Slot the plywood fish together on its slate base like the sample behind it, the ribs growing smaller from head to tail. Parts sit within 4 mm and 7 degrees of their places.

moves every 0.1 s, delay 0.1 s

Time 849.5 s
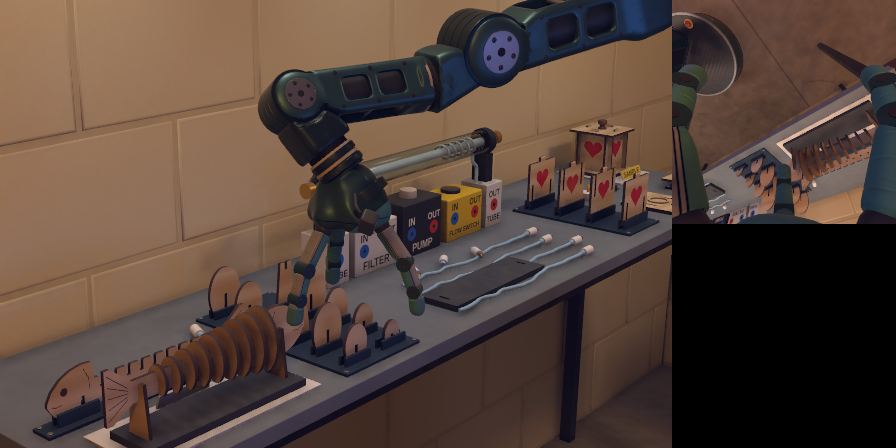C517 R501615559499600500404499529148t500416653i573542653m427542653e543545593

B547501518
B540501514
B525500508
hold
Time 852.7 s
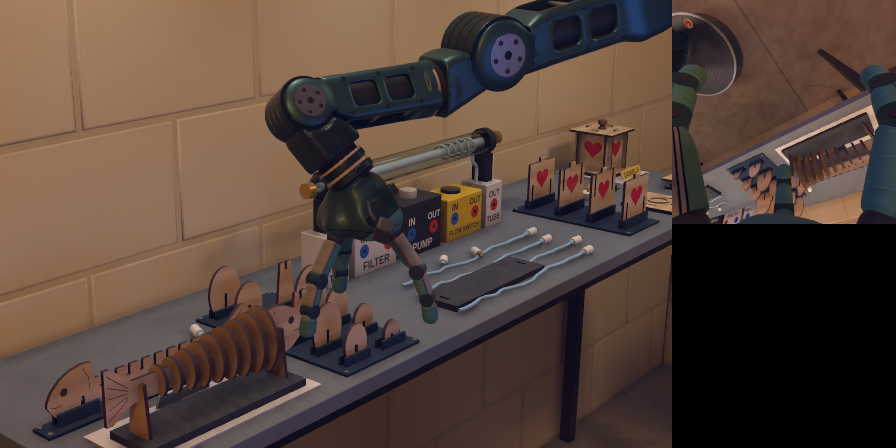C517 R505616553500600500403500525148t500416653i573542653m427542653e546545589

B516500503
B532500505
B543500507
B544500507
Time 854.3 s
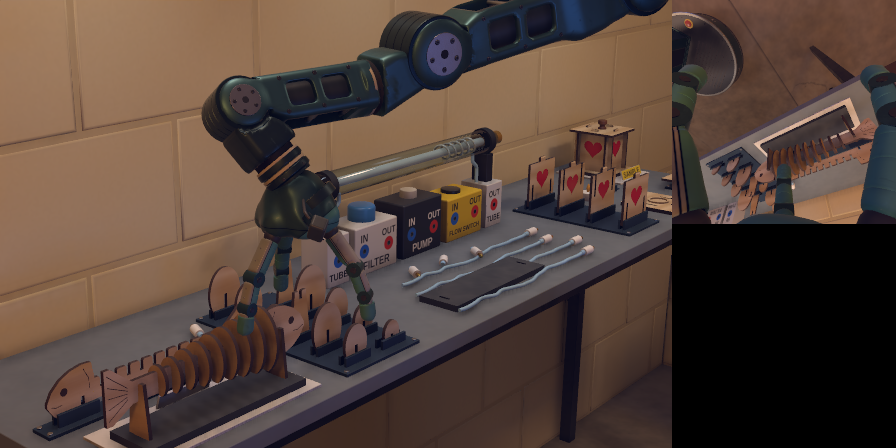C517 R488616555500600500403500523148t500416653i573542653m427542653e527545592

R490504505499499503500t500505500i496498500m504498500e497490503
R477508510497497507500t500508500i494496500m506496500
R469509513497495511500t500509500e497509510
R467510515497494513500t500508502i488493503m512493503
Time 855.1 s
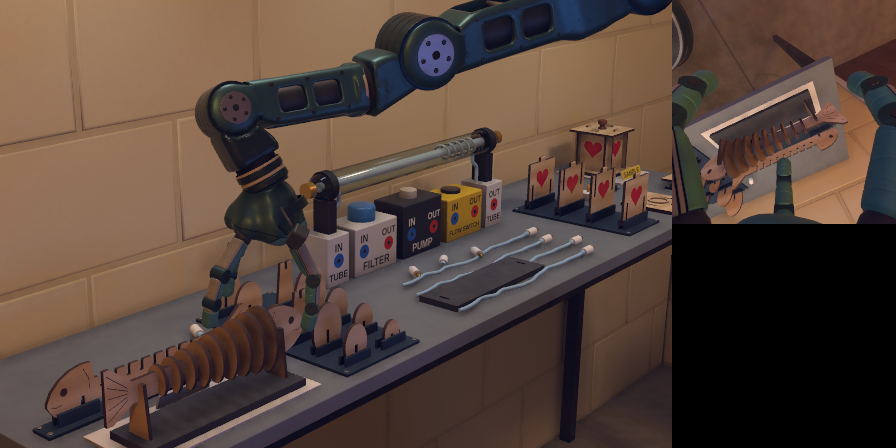C517 R469621570477597494403477501125t500428653i561535653m439535653e524547599

R479508538506483506500t500510500i491495500m509495500e499512514
R480506538506482506500t500508500i490494500m510494500
R484505537507482505500t500506500i490494500m510494500
R486504538508482504500t500506500i490494500m510494500
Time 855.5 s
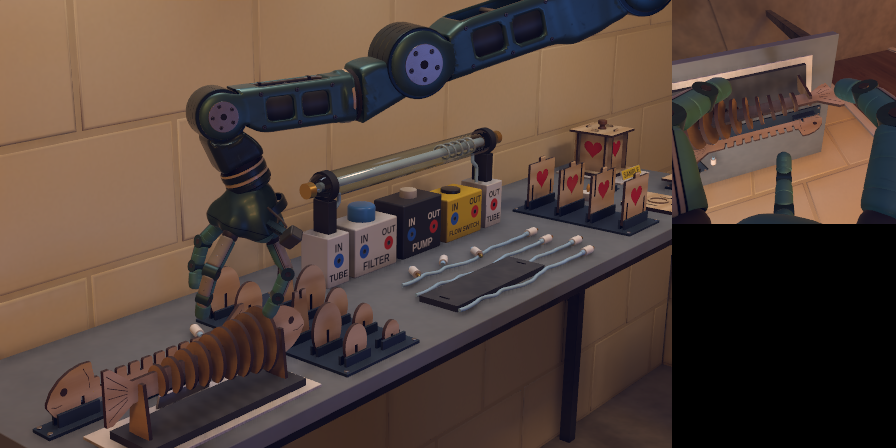C517 R461624584471596495407470478103t500438653i551529653m449529653e523550604

R488503538508483504500t500506500i490494500m510494500
R488503538508483503500t500507500i490494500m510494500
R489504539509483502500t500508500i490494500m510494500
R489502539509482502500t500508500i495497500m505497500
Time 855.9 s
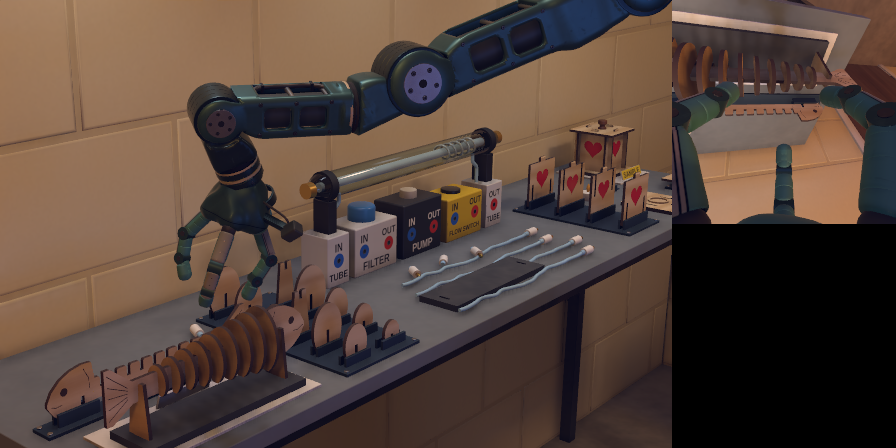C517 R456625600467594498417471452080t500446653i539523653m461523653e524557610

R492501539509482501500t500511500i493496500m507496500
R494501540509483500500t500512500
R495501541510483499500t500512500i491495500m509495500
R498501543510483498500t500512500i490494500m510494500
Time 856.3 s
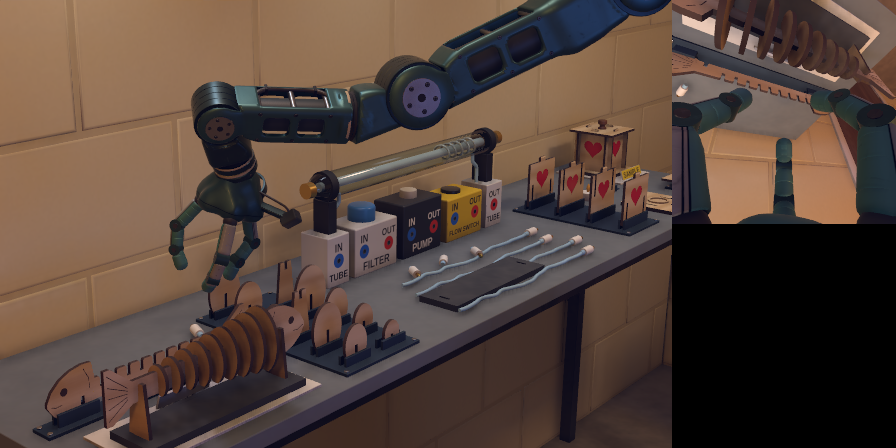C517 R453626619467594502435479427057t500461653i531518653m469518653e525564618

R503502545509483496500t500512500i495497500m505497500
R507502547509484495500t500505500i495497500m505497500
R512503548508484493500t500505500
R517504549506484491500t500505498i492495497m508495497
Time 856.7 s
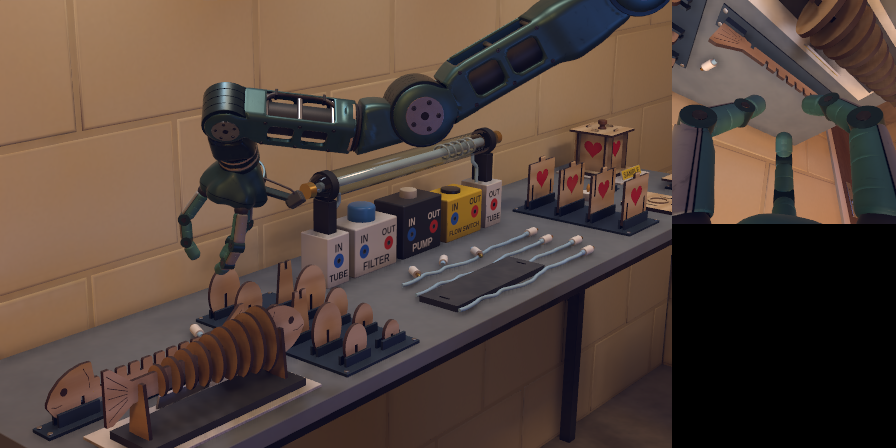C517 R455627636472596506451491413040t500471653i524514653m476514653e527570624

R517505546504483492500t500501500i499499500m501499500
R513505541502482495500t500501500
R507505533501481498500t500500501
R503504527501480501500
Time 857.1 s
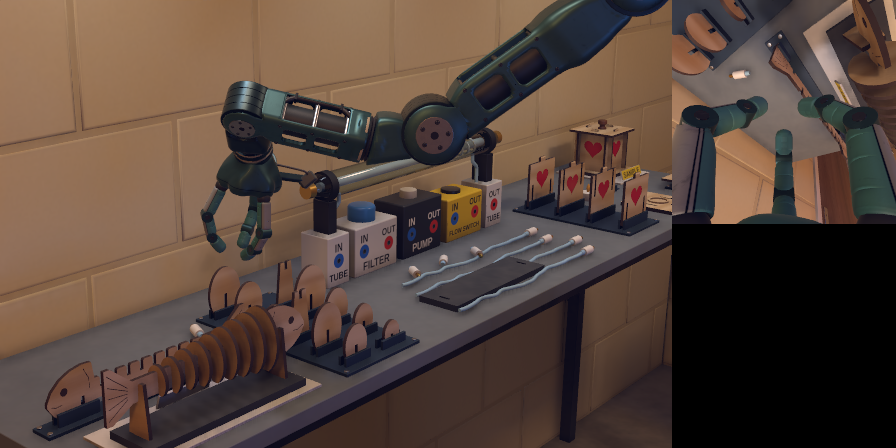C517 R461629656479598504477499403035t500474652i522513653m478513653e535581635

R502503522501480502500
R502502520501481503500
R503502518500481503500
R505502516500481503500
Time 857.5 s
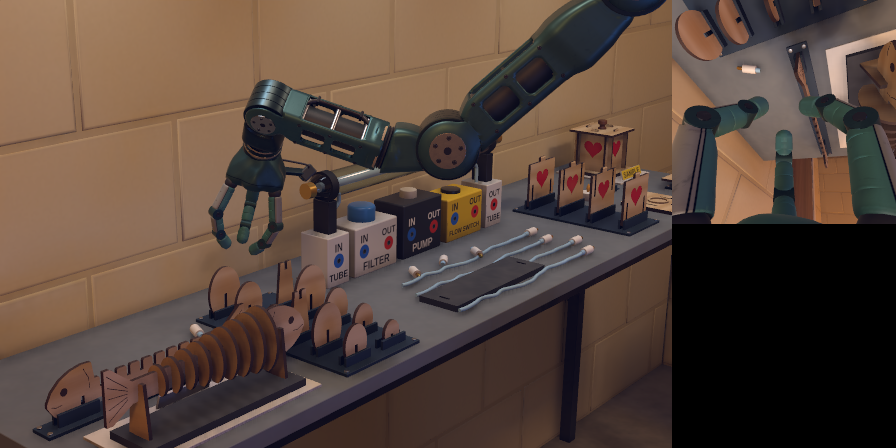C517 R462630664476597499502500400035t500474653i522513653m478513653e539586639

R508501514500480503500
R510501511500480503500
R512502508499481503500
R514503506499481502500
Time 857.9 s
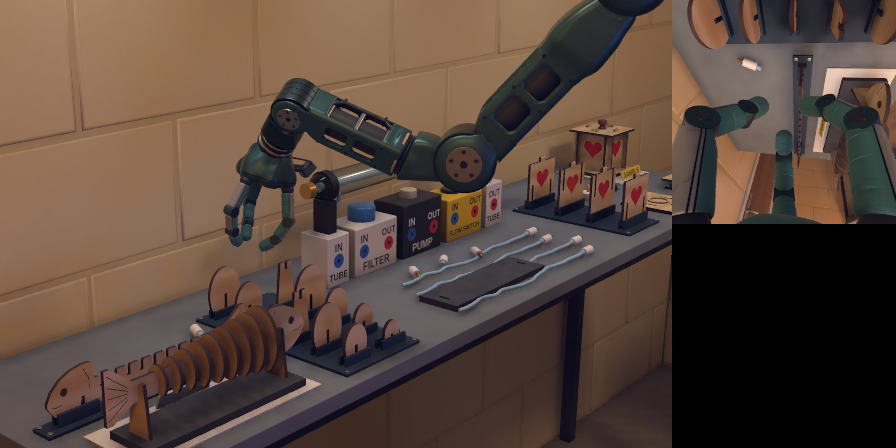C517 R466631669473596491533500406035t500474653i522513653m478513653e549594644

R517504503499481502500
R519505501499480502500
R522506499498480502500
R523507497498481502500
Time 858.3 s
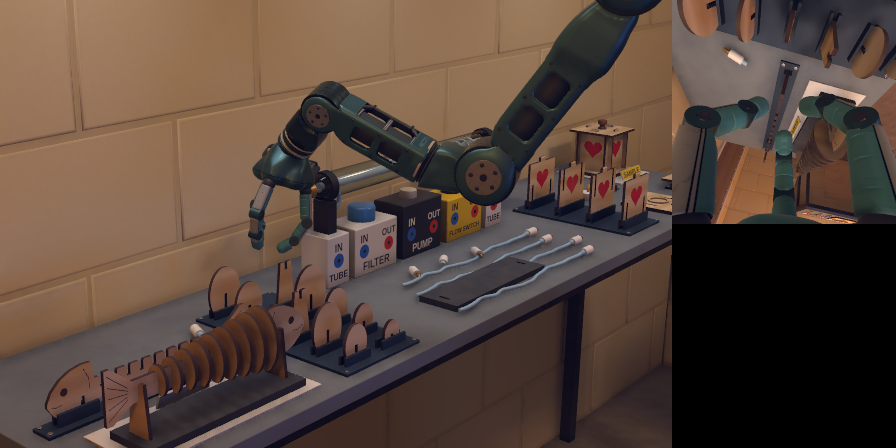C517 R472632670474595483556500417035t500474653i522513653m478513653e556598646

R523507496498483502500
R522507496498485502500
R520506499499490501500
R518506502
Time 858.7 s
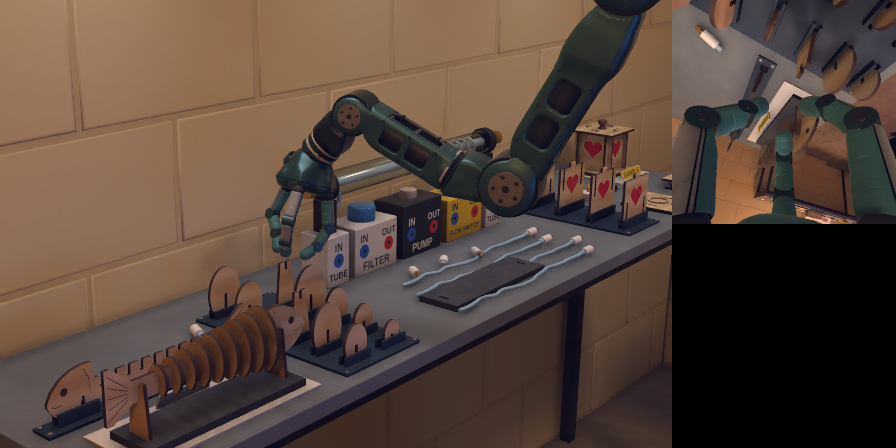C517 R482635668476594475573500432035t500474653i522513653m478513653e565603647

R512505503
R506503502
hold
hold
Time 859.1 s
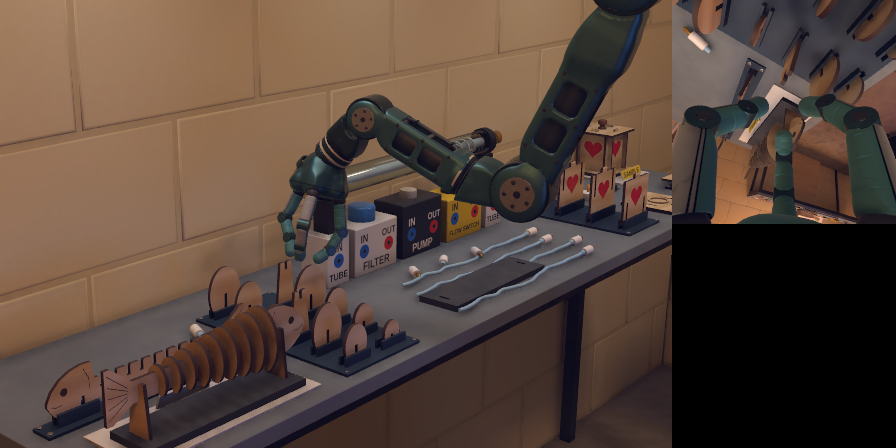C517 R486636669477594475575500433035t500474653i522513653m478513653e570604646

R499510500t500501500i499499500m501499500
R498520500t500505500i495497500m505497500
R498529500t500505500
R497532500t500505500
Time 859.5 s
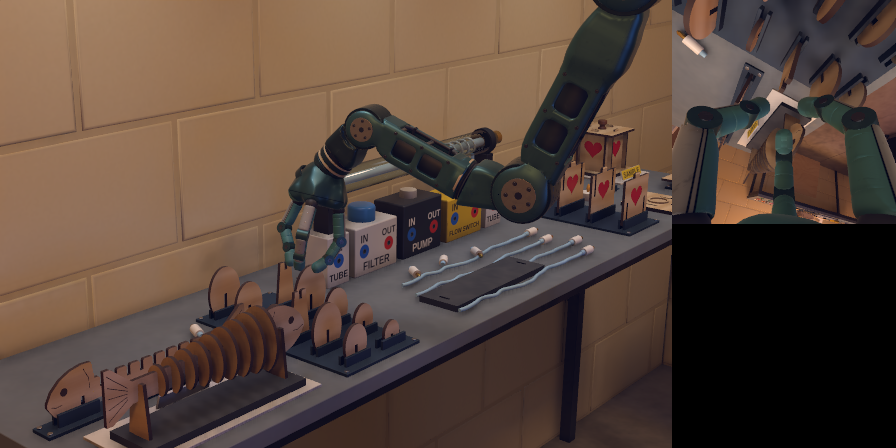C517 R486643669477594475575500433027t500478653i519511653m481511653e570605646

R498529500t500507497i491495496m509495496
R499522500500500500500t500502500i499499500m501499500
R500518500
R501517500
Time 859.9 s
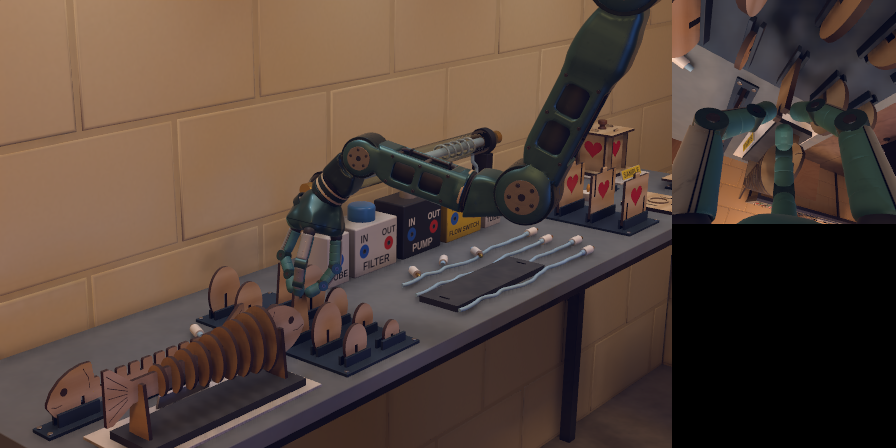C517 R485654669478594474575500433019t500482652i515509652m485509652e571605645

R501516500
R500514500
R500508500
R500503500
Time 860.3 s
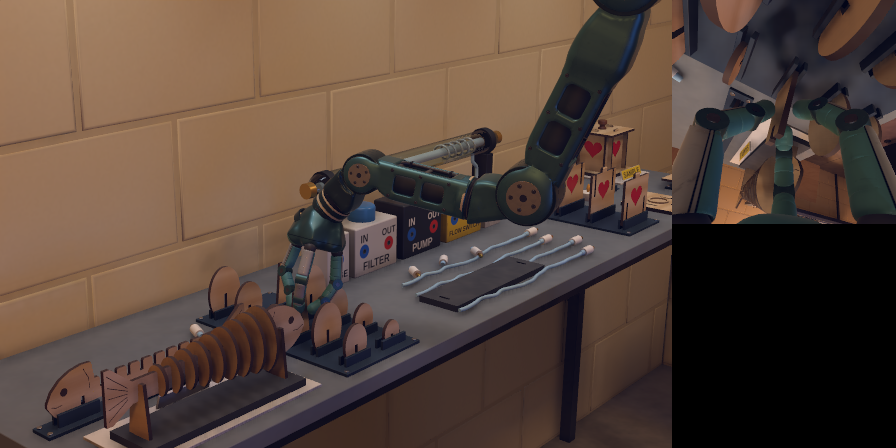C517 R485659669478594474575500433021t500481652i516509653m484509653e572605645

hold
Rt500503500i497498500m503498500
Rt500505500i495497500m505497500
Rt500505500
Rt500505500i495497500m505497500
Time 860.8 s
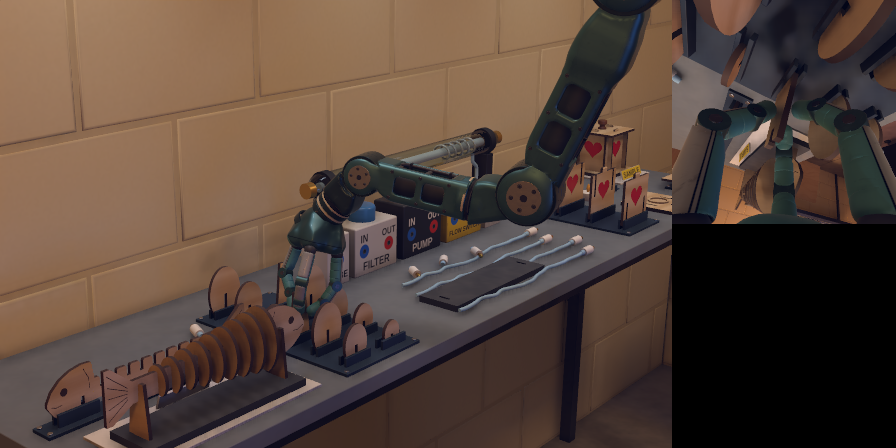C517 R485660669477594474575500433017t500484653i514508653m486508653e572606645

Rt500505500i495497500m505497500
Rt500500499i499499500m505497500
Rt500500499i500500499m506496499
Rt500504498i497498498m503498498
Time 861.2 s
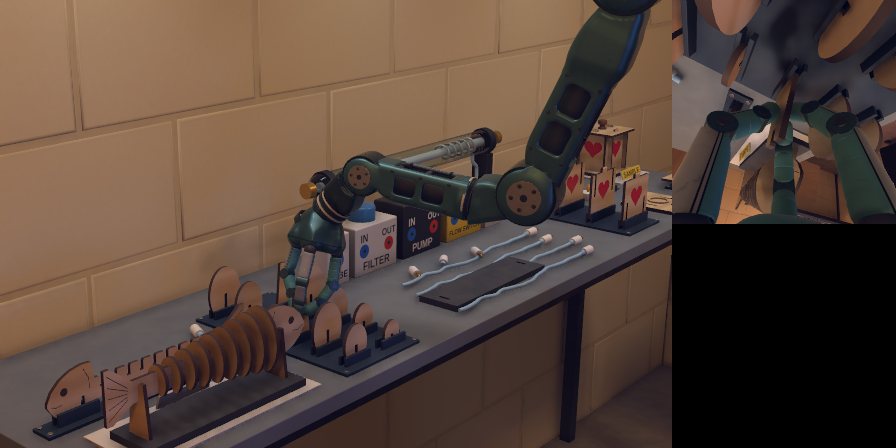C517 R485659669477594474575500433009t500486653i511506653m490506654e572606645

Rt500517492i481489488m517490488
Rt500529483i468482475m529483475
Rt500536475i463479464m537479462
Ri466480467m535480465
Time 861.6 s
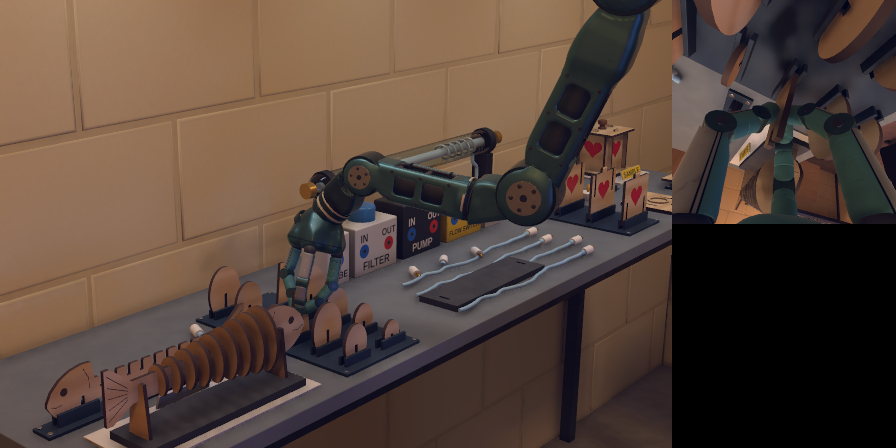C517 R485660669477594474575500433002t500487653i506503651m494504651e572606645

Ri467480467
Rt500534475i465480465m533480466
Rm533480466
Rm533480466
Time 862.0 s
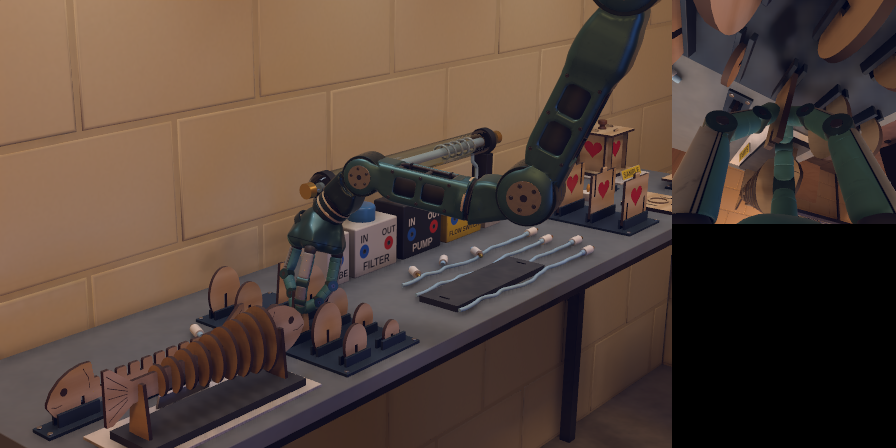C517 R485660669477594474575500433000t500487652i505503650m495503651e572606645

Ri466480465m533480467
Rm533479467
Ri466480465m532479467
Ri466479465m532479468
Ri466479465m532479468
R500498500i466479465m532479468
R500489500i466479464m532479468
R500479500i466479464m532479468
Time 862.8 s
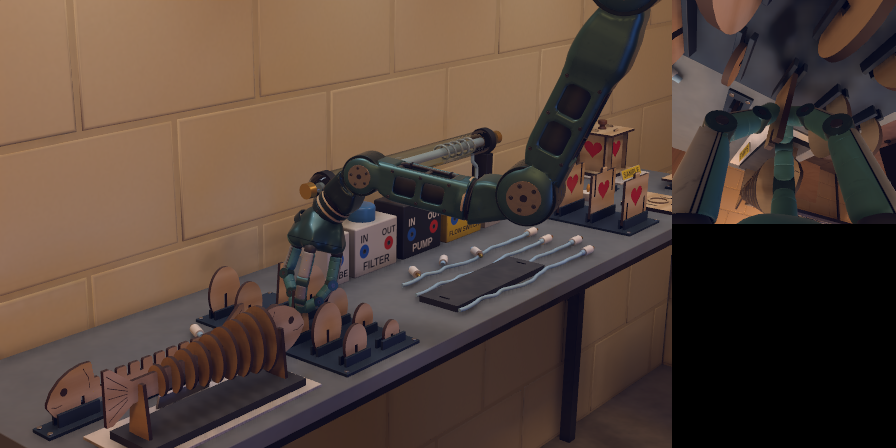C517 R485659669477594474575500433000t500487652i505503650m495503651e572606645

R500471500i466478464m532479468
R500466500i466478464m531479469
R504464504500501500500i466478464m531479469
R511466510500503500500i466478464m531479469
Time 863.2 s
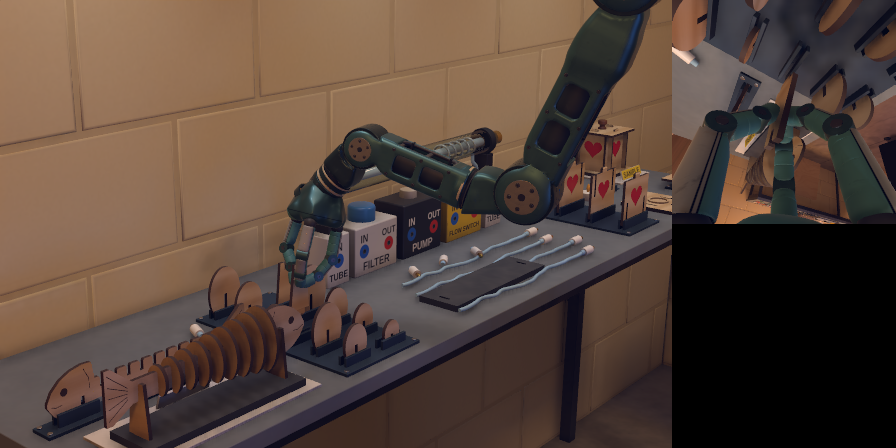C517 R485646669477594475574500433000t500487652i505503650m495503651e571605645

R523476521499507499500t501534476i466478464m531479469
R534488530499511499500t501534476i466477463m531479469
R540498535500515499500t501534476i466477463m531479469
R543502537500518499500t501535476i466477463m531479470
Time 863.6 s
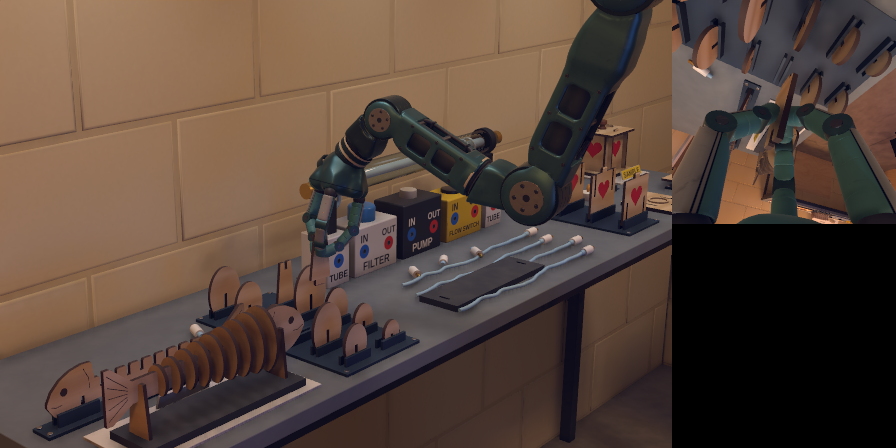C517 R496638678474594477566499425000t500487652i505503650m495503651e574606647

R543504538500519499500t501535476i466477463m531479470
R542504537500519500500t501535476i466477463m530479470
R542504537500519500500t501535475i466477462m530479470
R542504537500520499500t501535475i466477462m530479470
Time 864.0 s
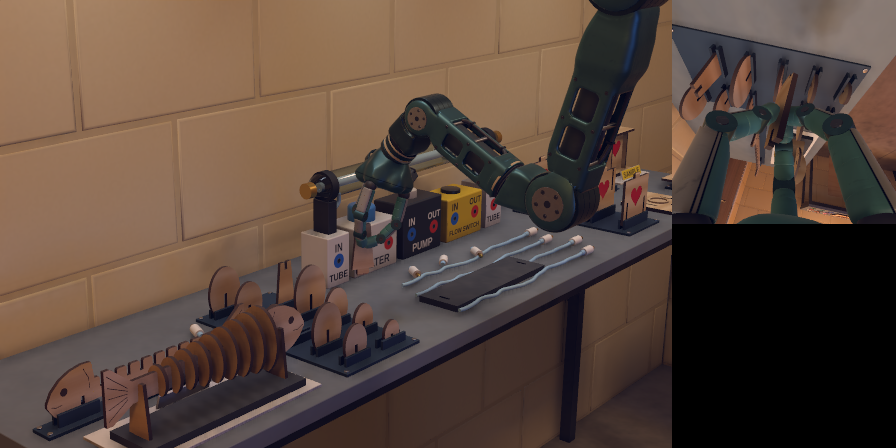C517 R514639694469594484543499410000t500487652i505503650m495503651e584609646

R542504538500520499500t501535475i466476462m530479471
R542504538500520499500t501535475i466476462m530479471
R542504538500520499500t501535475i466476461m529479471
R542504537499520499500t501535475i466476461m529479471
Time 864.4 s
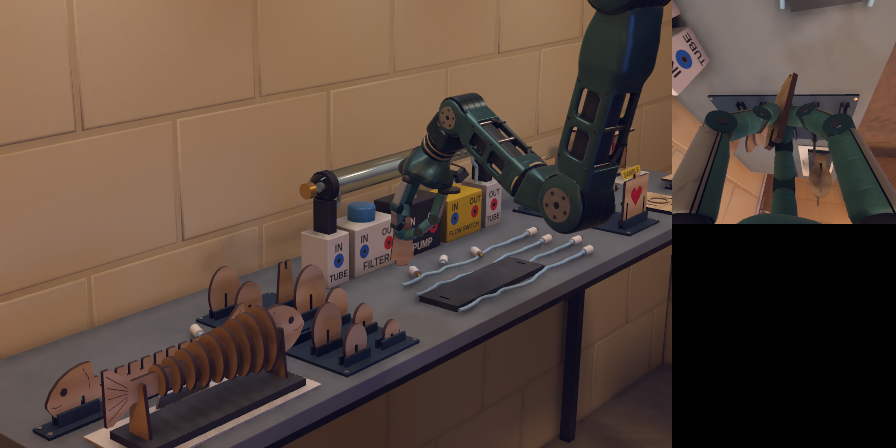C517 R534641712466594494512498401000t500487652i505503650m495503651e590609647

R542503537500519500500t501535475i466476461m529479472
R542503537500519500500t501535475i466476461m529479472
R542504537500520499500t501535475i466476461m529479472
R542503538500520499500t501535475i466476461m528479473
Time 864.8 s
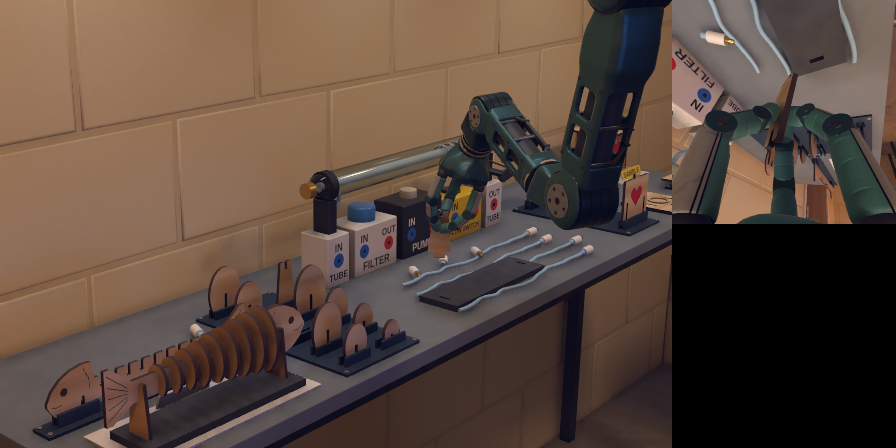C517 R549642726465594502487497401000t500487652i505503650m495503651e592609649

R542503538500520499500t501535475i466476461m528479473
R542503538500520500500t501535475i466476460m528479473
R542504537500519500500t501535475i466475460m528479473
R542504537500519499500t501535475i466475460m527479474
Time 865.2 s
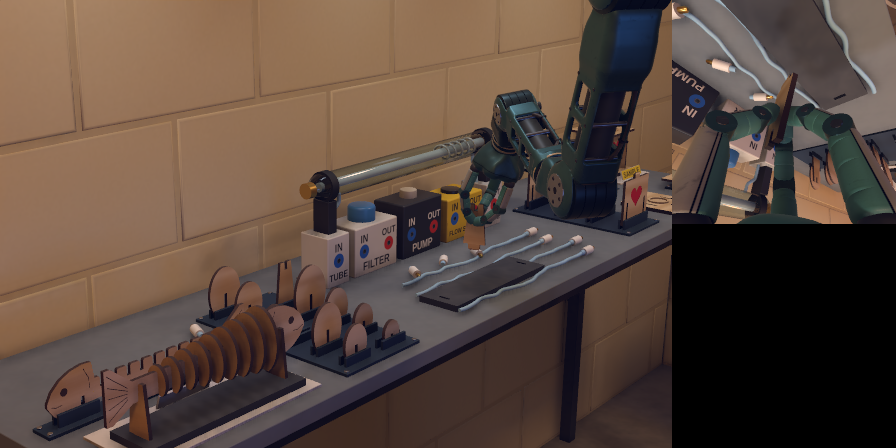C517 R567644742467594511460496409000t500487652i505503650m494503651e594608657

R541503537500519499500t501535475i466475460m527479474
R541504537500517499500t501535475i466475460m527479474
R537510533500512500500t501535475i466475460m527479475
R531516528501508500500t501535475i466475460m527479475
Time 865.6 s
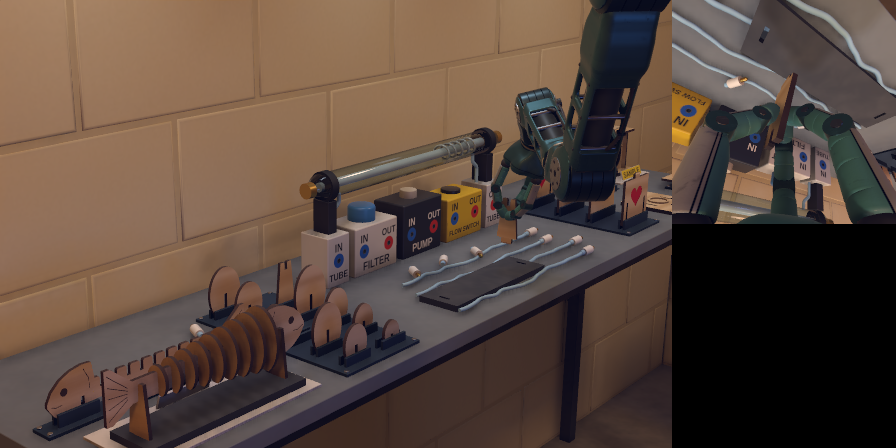C517 R584646757471594518438496422000t500487652i505503650m494503651e596604667

R519520516t501535475i466475459m526479475
R508520506501502499500t501535475i466475459m526479475
R501514500t501535475i466475459m526479476
Rt501535475i466475459m526479476
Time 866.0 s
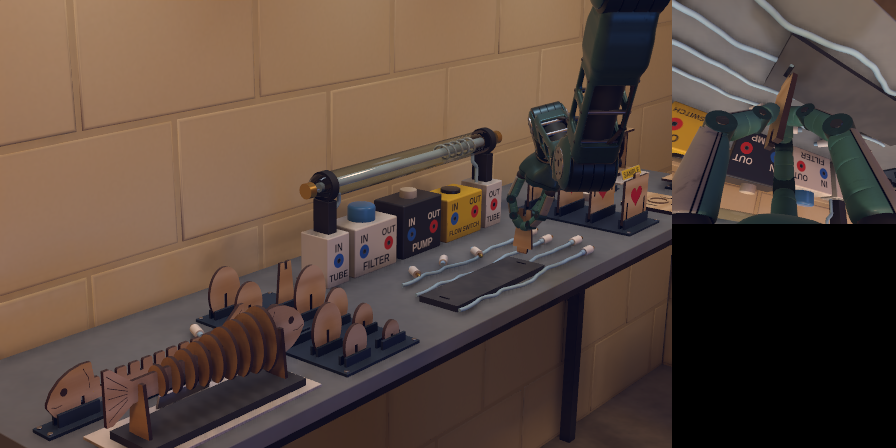C517 R592654763472594520434496425000t500487652i505503650m494503651e598601673

Rt501535475i466475459m526479476
Rt501535475i466474459m525479476
Rt501535475i466474459m525479477
R499501500t501535475i466474459m525479477
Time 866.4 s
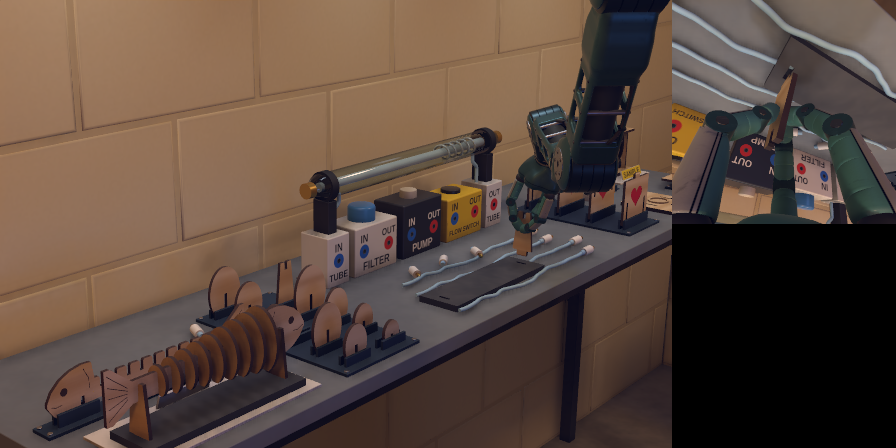C517 R591654763472594520434497425000t500487652i505503650m494503651e598601672

R499503501499500500500t501535475i466474458m525479477
R499504501t501535475i466474458m525479477
R499504501t501535475i466474458m524479478
R499504501500501500500t501535475i466474458m524479478
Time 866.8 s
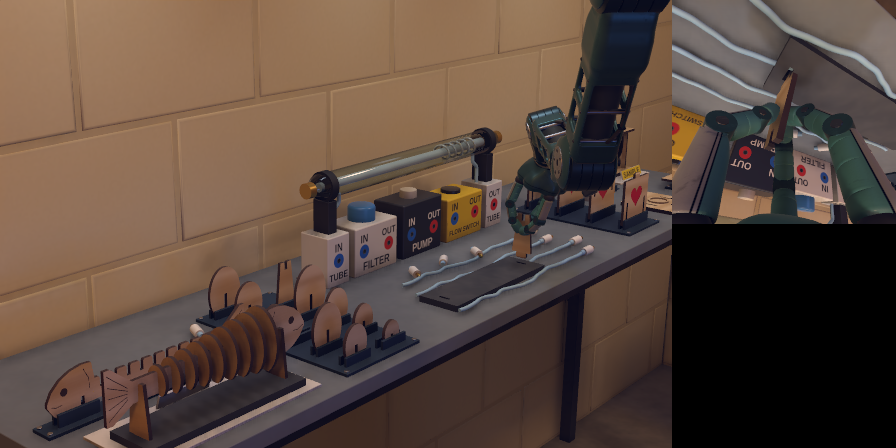C517 R591656763472594519434496425000t500487652i505503650m494503651e598601673

R500504501t501535475i466474458m524479478
R500504500t501535475i466474458m524480478
R500504500500500499500t501535475i466474458m523480479
R500505500t501535475i466474458m523480479
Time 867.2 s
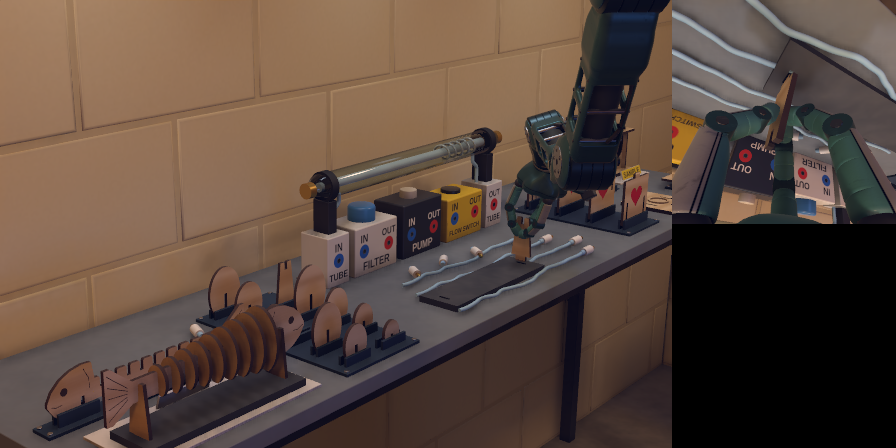C517 R591657764473594519433496426000t500487652i505503650m494503651e598601673

R500505500t501535475i466474457m523480479
R500505500t501535475i466473457m523480479
R500505500t501535475i466473457m523480480
R500506500t501535475i467473457m522480480
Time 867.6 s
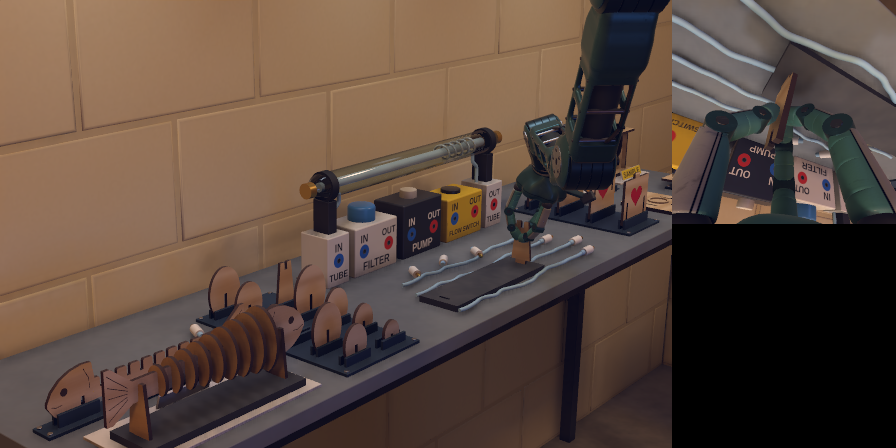C517 R591659764473594519433496426000t500487652i505503650m494503651e598601674

R500507500t501535475i467473457m522480480
R500507500t501535475i467473457m522480480
R500507500t501535475i467473457m522480481
Rt501533477i467474460m535480463
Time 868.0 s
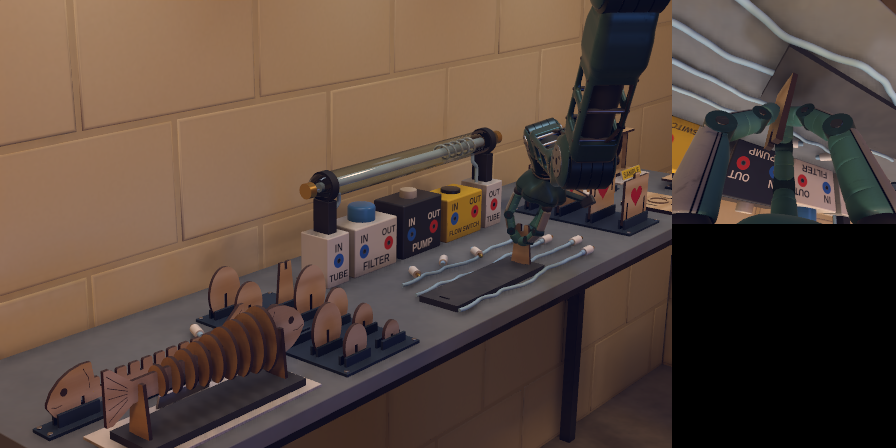C517 R591661764473594520433496426000t500487652i505503650m494503651e598601674

Ri467474460
R500500501t502535475i466480465
R500500500t502535475
Rt502535475
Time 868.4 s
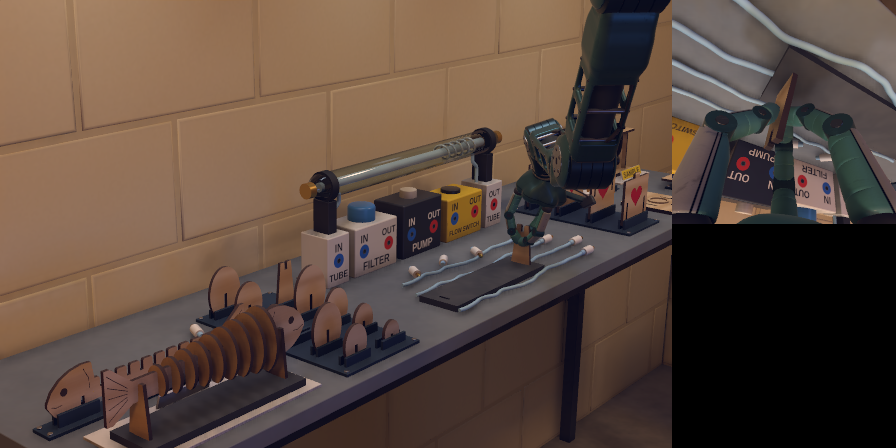C517 R591661764473594519433496426000t500487652i505503650m495503651e598601674

Rt502535475
Rt502535475
Rt502535475
Rt502535475
Rt502535475
Rt501521488i479488483m522487482
Rt500502499i498499499m502499499
